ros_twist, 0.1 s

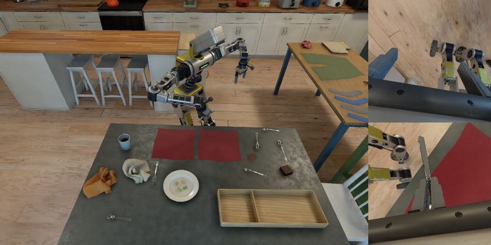R 356 -235 184, 0 50 -86, 100 0 0, 7. L 273 299 214, 0 0 -100, 0 -100 0, 110. Base. Camera 1078 -1186 1210, -52 52 -68, 71 70 -1

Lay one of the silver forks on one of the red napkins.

right_twist: {linear: {x: 0.000, y: 0.000, z: 0.000}, angular: {x: 0.00, y: 0.00, z: 0.00}}
right_gripper: {position: 0.004}
left_twist: {linear: {x: 0.000, y: 0.000, z: 0.000}, angular: {x: 0.00, y: 0.00, z: 0.00}}
left_gripper: {position: 0.110}
cmd_vel: {linear: {x: 0.124, y: -0.004}, angular: {z: -0.64}}
